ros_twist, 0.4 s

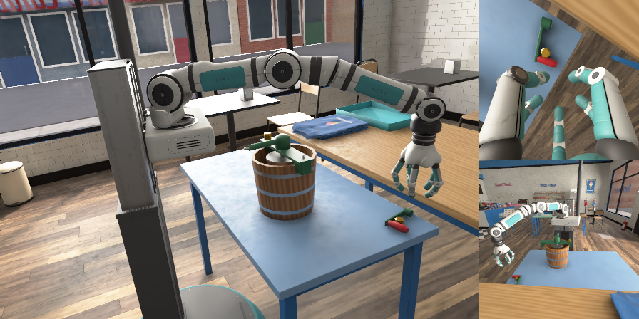R 727 -301 893, -2 5 -100, -28 -96 -4, 60, tips 0 -38 146, 36 -12 146, 22 31 147, -22 31 147, -36 -12 147. Base. Camera 38 -1109 1412, 18 91 -37, 97 -23 -10

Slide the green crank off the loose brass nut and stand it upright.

twist: {linear: {x: 0.001, y: 0.002, z: -0.037}, angular: {x: 0.00, y: 0.00, z: 0.00}}
gripper: {position: 0.060}
thumb: {thumb_x: 0.000, thumb_y: 0.000, thumb_z: 0.000}
index: {index_x: 0.000, index_y: 0.000, index_z: 0.000}
middle: {middle_x: 0.000, middle_y: 0.000, middle_z: 0.000}
ring: {ring_x: 0.000, ring_y: 0.000, ring_z: 0.000}
little: {little_x: 0.000, little_y: 0.000, little_z: 0.000}
cmd_vel: {linear: {x: 0.000, y: 0.000}, angular: {z: 0.000}}
